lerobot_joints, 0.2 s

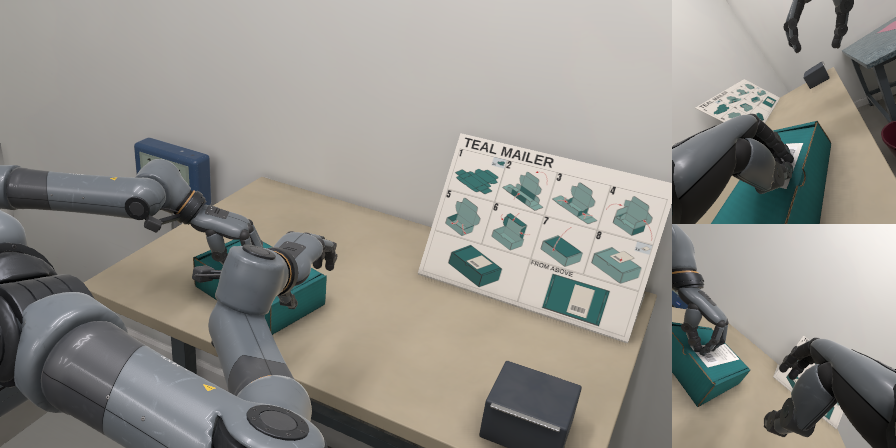R joints -16 89 -7 143 2 -38 82, 501 -229 184, 49 9 -87, 85 17 49, 60, tips 17 9 123, 27 85 124, 6 85 125, -16 85 121. L joints 50 46 -59 105 65 -37 6, 588 -32 79, 10 -28 -96, -50 82 -29, 0, tips 18 -44 121, 24 -57 125, 6 -57 124, -13 -57 121. Torso joints 622. Base. Camera -269 -788 801, 74 48 -48, 57 -82 5
{"right_j1.pos": -16.4, "right_j2.pos": 89.1, "right_j3.pos": -7.4, "right_j4.pos": 143.1, "right_j5.pos": 2.0, "right_j6.pos": -38.3, "right_j7.pos": 81.7, "right_grip.pos": 62, "right_thumb_x.pos": 16.9, "right_thumb_y.pos": 8.8, "right_thumb_z.pos": 123.3, "right_index_x.pos": 27.0, "right_index_y.pos": 84.9, "right_index_z.pos": 124.3, "right_middle_x.pos": 5.6, "right_middle_y.pos": 85.2, "right_middle_z.pos": 124.6, "right_ring_x.pos": -16.0, "right_ring_y.pos": 85.4, "right_ring_z.pos": 121.4, "left_j1.pos": 50.5, "left_j2.pos": 46.1, "left_j3.pos": -58.5, "left_j4.pos": 105.2, "left_j5.pos": 65.3, "left_j6.pos": -37.4, "left_j7.pos": 5.8, "left_grip.pos": 0, "left_thumb_x.pos": 17.9, "left_thumb_y.pos": -43.6, "left_thumb_z.pos": 120.8, "left_index_x.pos": 24.4, "left_index_y.pos": -56.9, "left_index_z.pos": 125.2, "left_middle_x.pos": 5.6, "left_middle_y.pos": -56.9, "left_middle_z.pos": 124.1, "left_ring_x.pos": -13.5, "left_ring_y.pos": -57.1, "left_ring_z.pos": 121.4, "t1.pos": 622.0, "forward.pos": 0.0, "left.pos": 0.0, "turn_left.pos": 0.0}

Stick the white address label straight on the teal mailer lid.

{"right_j1.pos": -15.6, "right_j2.pos": 89.2, "right_j3.pos": -8.2, "right_j4.pos": 142.9, "right_j5.pos": 2.1, "right_j6.pos": -38.4, "right_j7.pos": 81.7, "right_grip.pos": 62, "right_thumb_x.pos": 17.0, "right_thumb_y.pos": 8.7, "right_thumb_z.pos": 123.3, "right_index_x.pos": 26.7, "right_index_y.pos": 85.1, "right_index_z.pos": 124.3, "right_middle_x.pos": 5.6, "right_middle_y.pos": 85.3, "right_middle_z.pos": 124.6, "right_ring_x.pos": -16.0, "right_ring_y.pos": 85.6, "right_ring_z.pos": 121.4, "left_j1.pos": 50.5, "left_j2.pos": 45.8, "left_j3.pos": -58.7, "left_j4.pos": 104.8, "left_j5.pos": 65.5, "left_j6.pos": -37.6, "left_j7.pos": 5.7, "left_grip.pos": 7, "left_thumb_x.pos": 16.9, "left_thumb_y.pos": -33.1, "left_thumb_z.pos": 124.3, "left_index_x.pos": 24.4, "left_index_y.pos": -57.5, "left_index_z.pos": 125.4, "left_middle_x.pos": 5.6, "left_middle_y.pos": -56.9, "left_middle_z.pos": 123.8, "left_ring_x.pos": -13.0, "left_ring_y.pos": -57.1, "left_ring_z.pos": 121.4, "t1.pos": 621.6, "forward.pos": 0.0, "left.pos": 0.0, "turn_left.pos": 0.0}
